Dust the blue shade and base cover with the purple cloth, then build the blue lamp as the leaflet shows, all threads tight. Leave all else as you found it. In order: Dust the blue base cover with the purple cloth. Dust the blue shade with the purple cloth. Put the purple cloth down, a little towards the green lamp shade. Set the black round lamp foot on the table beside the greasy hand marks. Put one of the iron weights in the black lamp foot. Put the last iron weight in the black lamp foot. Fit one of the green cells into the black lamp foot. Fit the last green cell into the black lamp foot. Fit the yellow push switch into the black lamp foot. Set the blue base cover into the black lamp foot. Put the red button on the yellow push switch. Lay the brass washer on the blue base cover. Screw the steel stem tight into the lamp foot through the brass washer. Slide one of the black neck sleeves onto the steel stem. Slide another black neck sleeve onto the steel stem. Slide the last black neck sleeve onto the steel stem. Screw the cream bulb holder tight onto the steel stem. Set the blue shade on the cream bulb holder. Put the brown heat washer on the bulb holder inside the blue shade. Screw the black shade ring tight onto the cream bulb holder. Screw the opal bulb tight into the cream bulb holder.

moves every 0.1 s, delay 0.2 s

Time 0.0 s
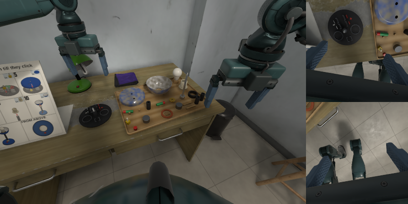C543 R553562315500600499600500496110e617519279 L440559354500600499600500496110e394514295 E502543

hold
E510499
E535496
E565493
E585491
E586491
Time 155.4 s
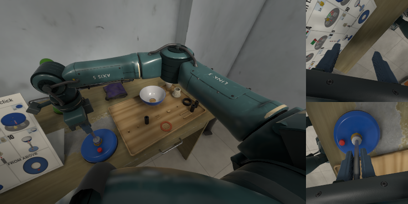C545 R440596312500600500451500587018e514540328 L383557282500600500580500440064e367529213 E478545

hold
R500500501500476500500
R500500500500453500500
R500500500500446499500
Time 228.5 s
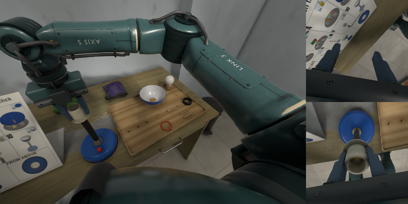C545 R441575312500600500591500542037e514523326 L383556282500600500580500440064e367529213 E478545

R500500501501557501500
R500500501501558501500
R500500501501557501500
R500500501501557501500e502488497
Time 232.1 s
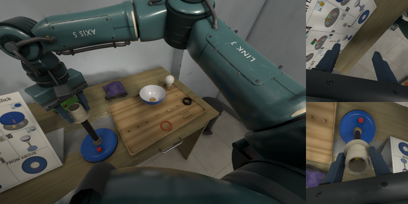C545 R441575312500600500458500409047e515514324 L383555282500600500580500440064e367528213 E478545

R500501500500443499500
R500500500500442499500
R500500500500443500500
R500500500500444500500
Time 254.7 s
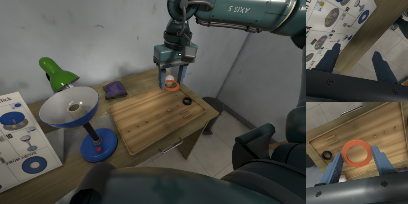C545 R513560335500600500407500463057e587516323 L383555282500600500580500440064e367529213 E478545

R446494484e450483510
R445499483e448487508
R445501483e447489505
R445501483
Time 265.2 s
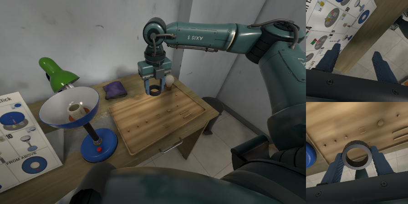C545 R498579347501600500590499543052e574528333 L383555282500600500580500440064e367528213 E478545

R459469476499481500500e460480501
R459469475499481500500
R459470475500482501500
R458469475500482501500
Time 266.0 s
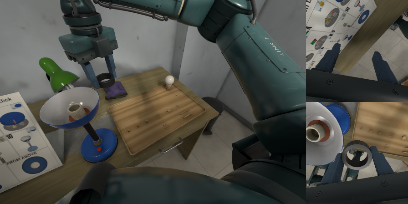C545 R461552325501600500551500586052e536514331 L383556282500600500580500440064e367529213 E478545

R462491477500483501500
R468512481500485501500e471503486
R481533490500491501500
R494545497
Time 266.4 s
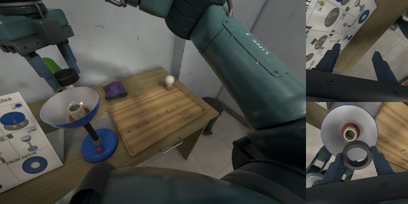C545 R444544314501600499526500596052e517509323 L383556282500600500580500440064e367528214 E478545

R500541501
R501528501500500500500
R500514500
R500504500
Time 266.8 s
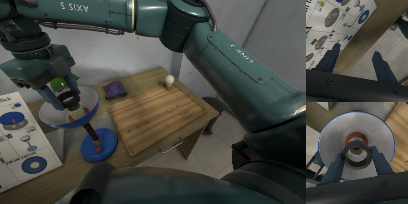C545 R440561313500600499521501598052e514516324 L383555282500600500580500440064e367528213 E478545

hold
hold
R501500499500493500500
R501501499500486500500
R500502499500485500500
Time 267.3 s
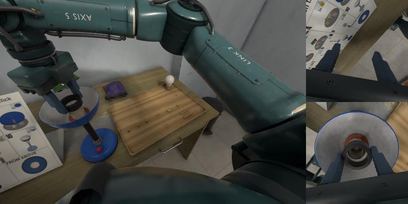C545 R441563313500600500521500598052e514518325 L383555282500600500580500440064e367528213 E478545

R500503499500487500500
R501505499500492500500
R501507500
R500508501
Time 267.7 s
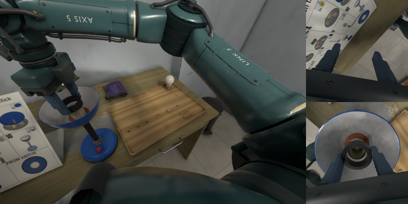C545 R441564312500600500500500600052e514519325 L383555282500600500580500440064e367528213 E478545

R500508501
R500508500
R500508500
R500509500
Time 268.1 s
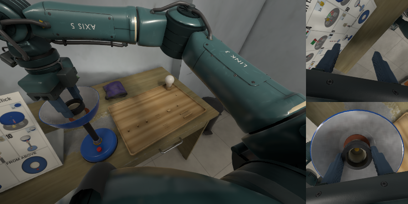C545 R441567312500600500498500600052e514521326 L383555282500600500580500440064e367528213 E478545

R500508500
R500505500
hold
hold
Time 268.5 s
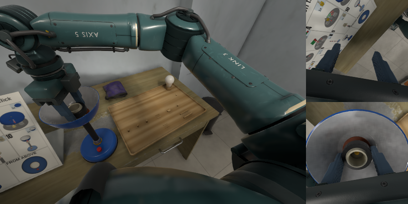C545 R441571312500600500498500600052e514523326 L383555282500600500580500440064e367528213 E478545

R500501500501523500500
R500501500501547500500
R500501500501554500500e500489497
R500501500501554500500
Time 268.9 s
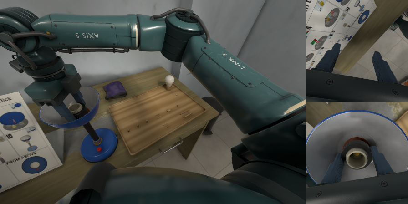C545 R441571312500600499513501599052e514522326 L383555282500600500580500440064e367528213 E478545

R500501500501555500500
R500501500501554500500
R500501500501554500500
R500501500501555500500
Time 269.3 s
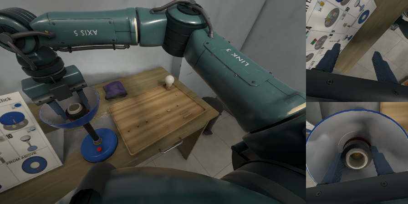C545 R441572312500600500582500558052e515519325 L383555282500600500580500440064e367528213 E478545

R500501500501555500500
R500501500501554500500
R499501500501554501500
R499501500500554501500e499488495
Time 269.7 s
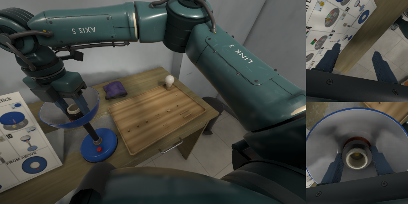C545 R441572312500600500598500478052e515516324 L383555282500600500580500440064e367528213 E478545

R499501500501555501500
R499501500501554501500
R499501500501554501500
R499501500501555501500
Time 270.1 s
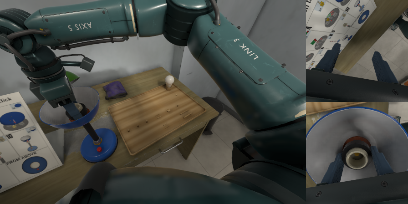C545 R441572312501600500549500413052e514511322 L383555282500600500580500440064e367528213 E478545

R499501500501555501500
R499501500502554501500
R500501501502554501500
R500501501501554501500e499485490
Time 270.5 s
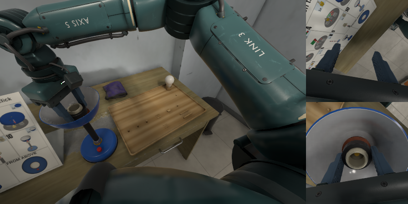C545 R441572312501600500469500405052e514507320 L383555282500600500580500440064e367528213 E478545

R500501501501554500500
R500501500501554500500
R500501500501555501500
R500502500501555501500
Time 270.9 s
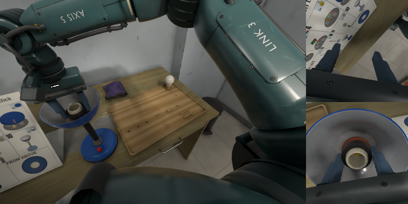C545 R441572312500600500409500459052e514501317 L383555282500600500580500440064e367528214 E478545

R500502500501555501500
R500502501501554501500
R500502501501554501500
R500502500501550501512
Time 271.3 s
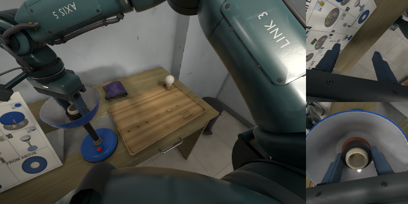C545 R441572312501600500409501541052e513496312 L383555282500600500580500440064e367528214 E478545

R500502501501531501500
R500501501501511501500
hold
hold
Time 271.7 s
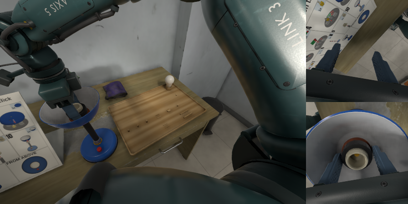C545 R441572312501600500454500589064e511492307 L383555282500600500580500440064e367528213 E478545

hold
R499500500500476500500
R499500499500452500500
R500500500500445500500
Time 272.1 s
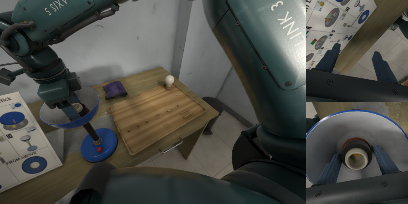C545 R441572312500600501456500590064e511492307 L383555282500600500580500440064e367528213 E478545

R500500500500444500500e504511513
R500500500500444499500
R500500500500444499500
R500500500500444500500
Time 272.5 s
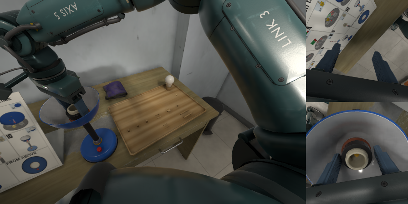C545 R441572312499600500405499531064e513497313 L383555282500600500580500440064e367528213 E478545

R500500500500444500500
R500500499500445499500
R500500500500444499500
R500500500500444500500e501509506
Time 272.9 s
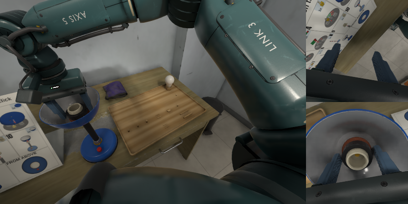C545 R441572312500600500414500449064e514503318 L383555282500600500580500440064e367528213 E478545

R500500500500443500500
R500500499500444500500
R500501500500444500500
R500500500501444499500
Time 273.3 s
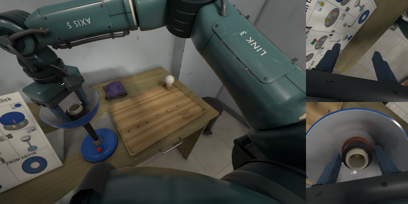C545 R441572312500600500483500401064e515508321 L383555282500600500580500440064e367528213 E478545

R500500500501444499500
R500500500500445500500
R500500500500445499500e500508503
R500500500500444499500
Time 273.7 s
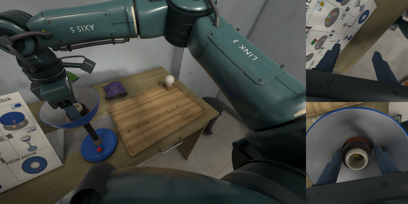C545 R441572312500600501564501423064e515513323 L383555282500600500580500440064e367528213 E478545

R500500500500444499500
R500500500500444500500
R500500500500444500500
R500501500500444499500e499505501
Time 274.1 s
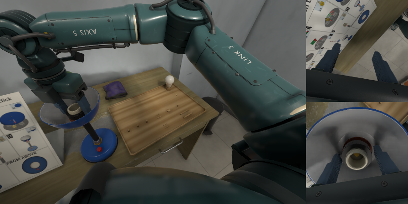C545 R441572312500600500600500498064e515517325 L383555282500600500580500440064e367528213 E478545

R500500500500444499500
R500500500500444499500
R500500500500448500500
R500500500500468500500
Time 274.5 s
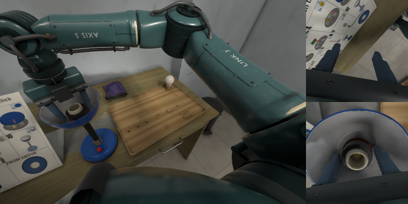C545 R441572312500600500567500574064e514520326 L383555282500600500580500440064e367528213 E478545

R500500500500489500460
R500500500500498500460
R500500500500500500460
R500500500500501500460
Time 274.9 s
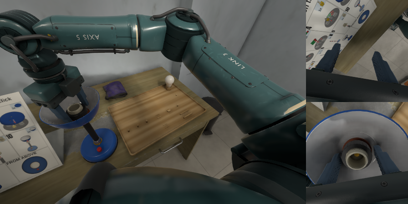C545 R441572312500600500523500597064e514523326 L383555282500600500580500440064e367528213 E478545

R500500500500501500490
R500500500500500500490
R500500500500500500490
hold
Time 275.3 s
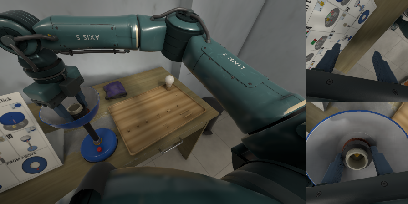C545 R441572312500600500523500597052e514523326 L383555282500600500580500440064e367528213 E478545

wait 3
R500500500500524500500
R500500500500548500500
R500500500500555500500
R500501500500556500500e500490497
R500501500500557500500
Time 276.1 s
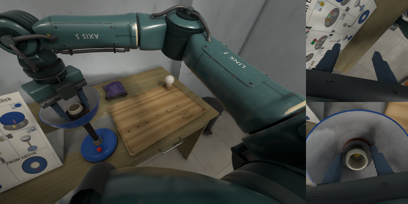C545 R441572312500600500564500577052e514522326 L383555282500600500580500440064e367528213 E478545

R500501500501556500500
R501501500500556500500
R501501500500556501500
R501501500501556501500
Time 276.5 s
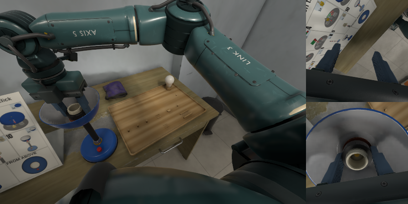C545 R441572312500600500600500502052e514518325 L383555282500600500580500440064e367528213 E478545

R500501500501556501500
R500501500500556501500e500487495
R500501500501556501500
R501501499501556501500
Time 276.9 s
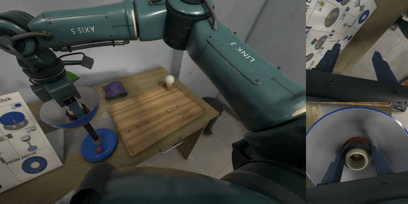C545 R441573312501600500567499426052e515514324 L383555282500600500580500440064e367528213 E478545

R501501500501557501500
R500501500501557501500
R500501500501556500500
R500501499501556500500
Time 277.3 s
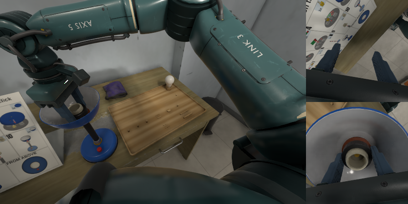C545 R441573312500600499487499401052e515509322 L383556282500600500580500440064e367528213 E478545

R501501499501556500500
R500501499501555500500
R500501499501556500500e497484488
R500501499501557500500
